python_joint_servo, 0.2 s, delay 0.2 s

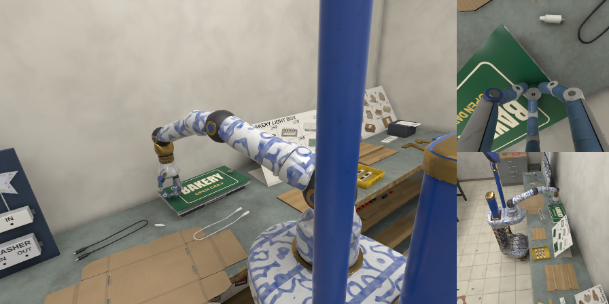R joints -11 67 10 43 -10 70 -4, 679 167 73, 0 0 -100, 92 39 1, 21, tips 0 -18 147, 17 9 146, -16 9 146. Torso joints 586. Base. Camera -248 418 594, 81 -47 -36, -53 -84 -10
arm.servo_j([-0.199, 1.161, 0.179, 0.756, -0.173, 1.230, -0.071])
arm.gripper.move(0.021)
arm.move_thumb(0.000, -0.018, 0.147)
arm.move_index(0.017, 0.009, 0.146)
arm.move_middle(-0.016, 0.009, 0.146)
torso.move(0.586)
base.move(0.000, 0.000, 0.000)

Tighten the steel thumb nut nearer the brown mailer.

arm.servo_j([-0.259, 1.150, 0.022, 0.766, -0.026, 1.211, 0.770])
arm.gripper.move(0.006)
arm.move_thumb(0.000, -0.003, 0.140)
arm.move_index(0.002, 0.001, 0.138)
arm.move_middle(-0.001, 0.000, 0.138)
